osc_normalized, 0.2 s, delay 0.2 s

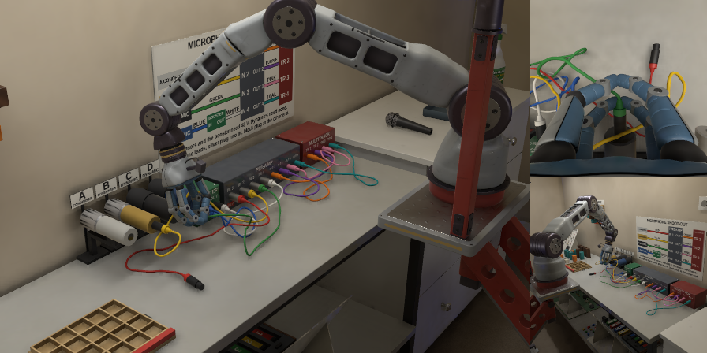R 705 327 112, -37 -1 -93, 0 100 -1, 0, tips 18 -6 146, 18 4 146, -18 7 146, -18 -5 146. Base. Camera -308 1360 866, 56 -72 -41, -79 -62 0

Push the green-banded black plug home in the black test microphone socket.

[-0.037, 0.002, -0.002, 0.000, 0.000, 0.000, 1.00, 0.000, 0.000, 0.000, 0.000, 0.000, 0.000, 0.000, 0.000, 0.000, 0.000, 0.000, 0.000, 0.000, 0.000, 0.000]
